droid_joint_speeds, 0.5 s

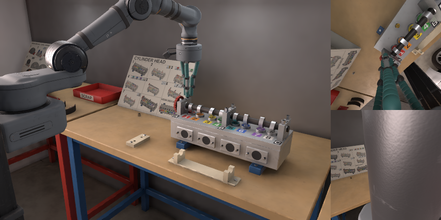R joints 3 17 51 59 -24 83 -33, 665 -171 1012, 0 0 -100, -18 -98 0, 12. Torso joints 821. Base. Camera -325 -783 1359, 76 56 -34, 59 -81 0

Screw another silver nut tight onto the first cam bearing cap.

[-0.25, 0.32, 0.08, -0.17, -0.05, 0.11, 2.05, 0.96, 0.000, 0.000, 0.000, 0.000]
